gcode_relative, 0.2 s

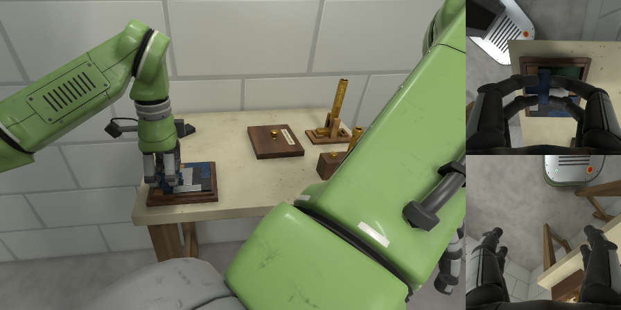R 393 -236 106, 0 0 -100, 0 100 0, 126, tips 18 -74 147, 18 74 147, -18 74 147, -18 -74 147. L 324 144 40, 0 0 -100, 69 72 0, 13, tips 18 15 130, 18 -14 130, -18 -14 131, -18 15 131. Base. Camera 112 -220 383, 62 53 -58, 65 -76 0

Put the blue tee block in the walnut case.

T2 G91 G1 X-0.2 Y0.3 Z-1.9 A-0.1 B0.0 C0.5 S0.0
